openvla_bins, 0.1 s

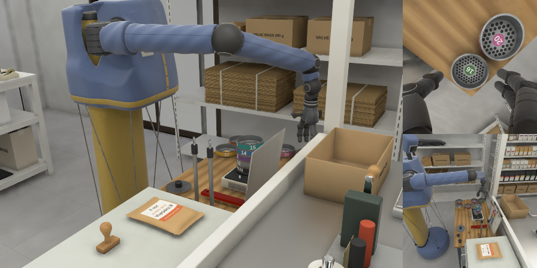R 476 44 1843, 3 93 36, -8 -35 93, 116, tips 0 -70 176, 15 68 178, -15 68 178. Base. Camera 1556, -4 -93 -36

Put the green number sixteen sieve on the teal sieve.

128 134 130 128 129 129 195 128 128 128 128 128 128 128 128 128 128 128 128
